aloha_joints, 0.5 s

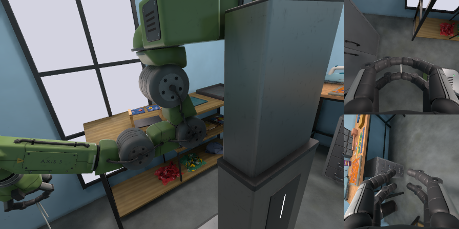R joints 69 -26 82 56 106 105 -12, 95 -694 896, -49 -55 -67, -7 79 -60, 22, tips 18 -19 147, 18 19 146, -18 19 146, -18 -19 146. L joints 87 -21 96 41 83 -140 74, 218 611 915, 47 5 -88, 10 -99 0, 0, tips 18 5 132, 18 -5 132, -18 -7 132, -18 5 132. Torso joints 613. Base. Camera -326 384 1290, 83 -42 -38, -49 -87 -11
[1.519, -0.360, 1.678, 0.710, 1.456, -2.445, 1.298, 0.00, 0.018, 0.005, 0.132, 0.018, -0.005, 0.132, -0.018, -0.007, 0.132, -0.018, 0.005, 0.132, 1.203, -0.446, 1.429, 0.970, 1.847, 1.825, -0.218, 0.18, 0.018, -0.019, 0.147, 0.018, 0.019, 0.146, -0.018, 0.019, 0.146, -0.018, -0.019, 0.146, 0.613, 0.000, 0.000, 0.000]

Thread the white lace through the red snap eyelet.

[1.283, -0.284, 1.620, 0.733, 1.331, -2.175, 1.383, 0.00, 0.018, -0.004, 0.126, 0.018, 0.008, 0.123, -0.018, 0.006, 0.124, -0.018, -0.007, 0.124, 0.958, -0.489, 1.393, 1.031, 1.799, 1.674, -0.252, 0.18, 0.018, -0.019, 0.147, 0.018, 0.019, 0.147, -0.018, 0.019, 0.147, -0.018, -0.019, 0.147, 0.613, 0.000, 0.000, 0.000]
